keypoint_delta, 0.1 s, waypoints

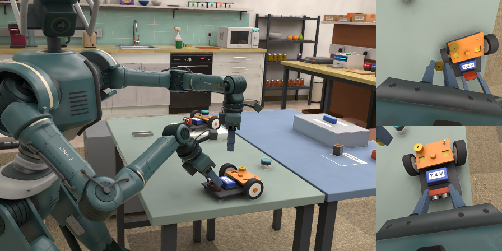R 90 482 1121, 55 77 31, 48 1 -88, 45. L 154 416 1254, 0 100 0, -6 0 -100, 22. Base. Camera 535, 1 27 96, 100 -3 0

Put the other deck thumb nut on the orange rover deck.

R500499500502501496498501504 L510498486508500504489500494 B500500500
